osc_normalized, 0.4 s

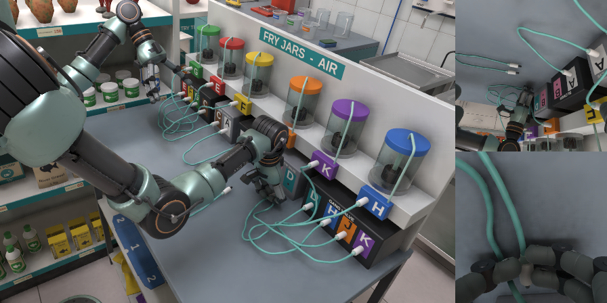R 595 -326 862, 19 -3 -98, 24 97 2, 5, tips 0 -17 131, 12 3 132, -12 7 133. L 558 38 1069, 9 -66 -75, 99 14 0, 126, tips 0 75 146, 12 -74 146, -12 -74 147. Base. Camera -28 -668 1516, 63 51 -59, 67 -74 7

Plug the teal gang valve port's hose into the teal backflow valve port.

[0.000, 0.000, 0.000, 0.000, 0.000, 0.000, 0.59, 0.000, -0.134, 0.050, 0.000, 0.167, 0.039, 0.000, 0.169, 0.036, 0.000, 0.000, 0.000, 0.000, 0.000, 0.000, -1.00, 0.000, 0.000, 0.000, 0.000, 0.000, 0.000, 0.000, 0.000, 0.000, 0.000, 0.000, 0.000]
